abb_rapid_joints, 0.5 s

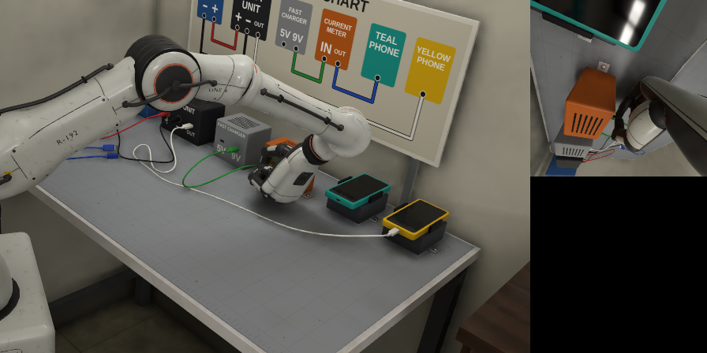R joints -3 53 61 8 104 46, 699 263 56, -21 96 -18, -19 -22 -96, 0, tips 22 56 155, 26 76 158, 9 64 90, -14 61 80, -31 59 72. Torso joints 400. Base. Camera 60 -885 674, 45 78 -44, 89 -43 14
MoveAbsJ [-3.5,53.2,60.7,8.1,103.8,46.1], vmax, fine, tool0;
g_MoveTo 0.0;
Set_thumb [22.1,56.4,154.9];
Set_index [26.3,75.9,157.5];
Set_middle [9.4,63.8,89.5];
Set_ring [-14.1,61.4,79.7];
Set_little [-31.4,59.0,72.5];
Set_torso [400.3];
Set_base [0.0,0.0,0.0];

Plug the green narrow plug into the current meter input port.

MoveAbsJ [-4.8,52.8,59.8,5.4,101.8,49.1], vmax, fine, tool0;
Set_thumb [26.3,74.4,145.0];
Set_index [29.8,57.9,146.5];
Set_middle [8.7,63.8,89.3];
Set_ring [-15.0,61.3,79.9];
Set_little [-30.7,59.1,73.1];
Set_base [0.0,-0.1,0.0];
